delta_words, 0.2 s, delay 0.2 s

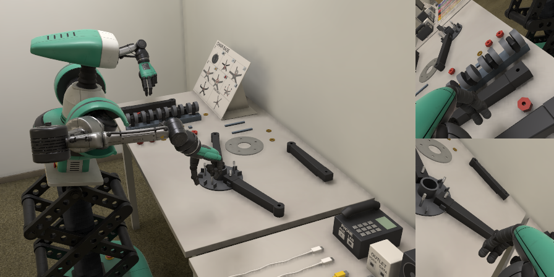R -29 770 1222, 0 100 0, 80 0 60, 50, tips 15 14 124, 23 79 125, 6 79 125, -10 40 66, -22 39 60. L -327 851 2158, 1 100 0, -38 1 93, 50, tips 15 -14 124, 24 -79 125, 6 -79 125, -10 -40 66, -22 -39 60. Base. Camera 954, -1 46 89, 100 3 0

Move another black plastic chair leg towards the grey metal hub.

R near 1 open 1t500500500i500501500m500500500r500500500l500500500 L left 2 down 6 away 1 tipaway 0 open 1t500500500i500500500m500500500r500500500l500500500 B500500500
